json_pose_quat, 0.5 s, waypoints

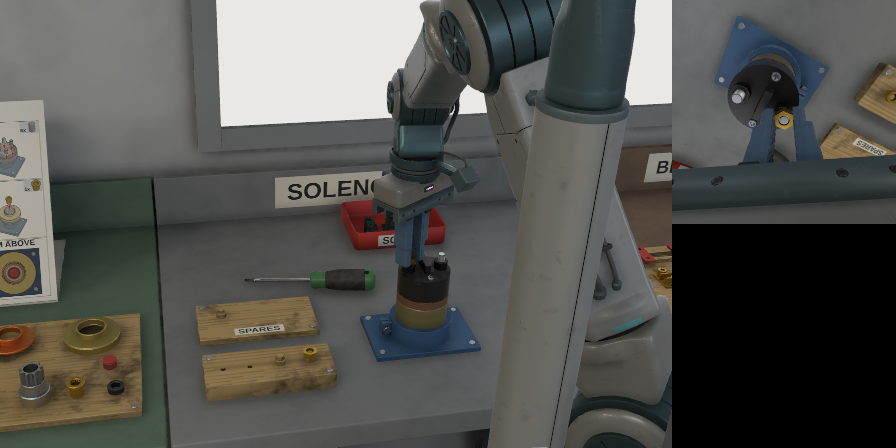R 483 145 138, 0 -1 -100, -65 76 0, 16. Base. Camera -546 326 730, 88 -7 -47, -6 -100 3
{"arm": {"position": [0.483, 0.145, 0.138], "rotation": [0.002, 0.348, -0.937, 0.002], "gripper": 0.016}, "base": [0.000, 0.000, 0.000]}

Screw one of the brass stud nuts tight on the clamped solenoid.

{"arm": {"rotation": [-0.001, 0.352, -0.936, -0.001], "gripper": 0.027}, "base": [0.000, 0.000, 0.001]}
